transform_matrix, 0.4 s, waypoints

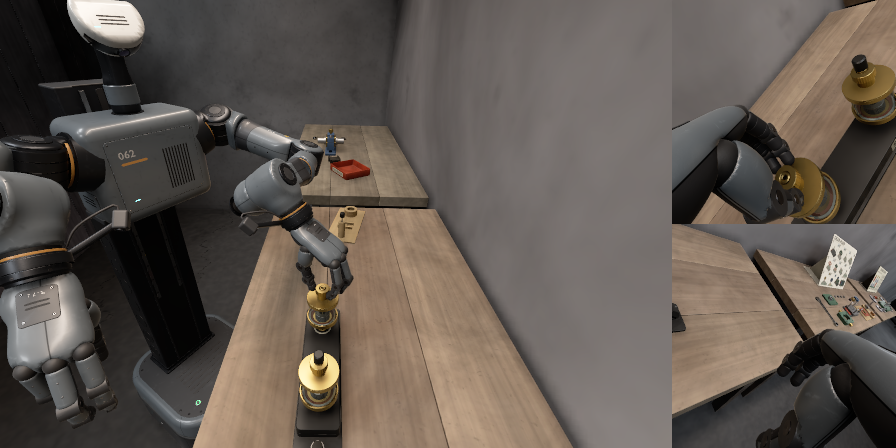R 531 -346 200, 0 0 -100, 90 -43 0, 62, tips 17 7 124, 27 86 125, 6 86 125, -13 40 67. L 635 -14 145, 1 -1 -100, -99 -17 -1, 26, tips 17 -26 123, 25 -67 124, 6 -68 124, -13 -40 60. Base. Camera 890 -379 564, -45 72 -52, 84 54 2
right matrix: 0.430 0.903 -0.003 0.531 0.903 -0.430 -0.003 -0.346 -0.004 -0.001 -1.000 0.200; gripper: 0.062; thumb: 0.017 0.007 0.124; index: 0.027 0.086 0.125; middle: 0.006 0.086 0.125; ring: -0.013 0.040 0.067
left matrix: 0.166 -0.986 0.007 0.635 -0.986 -0.166 -0.011 -0.014 0.012 -0.005 -1.000 0.145; gripper: 0.026; thumb: 0.017 -0.026 0.123; index: 0.025 -0.067 0.124; middle: 0.006 -0.068 0.124; ring: -0.013 -0.040 0.060
base: 0.000 0.000 0.000

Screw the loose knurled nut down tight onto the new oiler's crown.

right matrix: 0.430 0.903 -0.003 0.531 0.903 -0.430 -0.002 -0.346 -0.003 -0.001 -1.000 0.200; gripper: 0.063; ring: -0.013 0.040 0.066
left matrix: 0.240 -0.971 0.005 0.635 -0.971 -0.240 0.003 -0.014 -0.002 -0.005 -1.000 0.144; gripper: 0.005; thumb: 0.019 -0.047 0.119; index: 0.024 -0.058 0.123; middle: 0.006 -0.058 0.122; ring: -0.013 -0.041 0.064
